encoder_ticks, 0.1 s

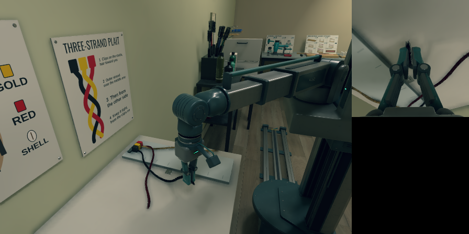R joints -57 91 138 138 0 -91 86, 457 615 840, 0 0 -100, 50 87 0, 5. Torso joints 567. Base. Camera 314 1060 1271, 34 -83 -43, -93 -37 -2
1405,3081,138,138,2046,1017,3030,5,567,0,0,2048

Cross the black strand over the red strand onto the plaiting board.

1425,3079,96,96,2047,1017,2802,0,567,0,0,2048
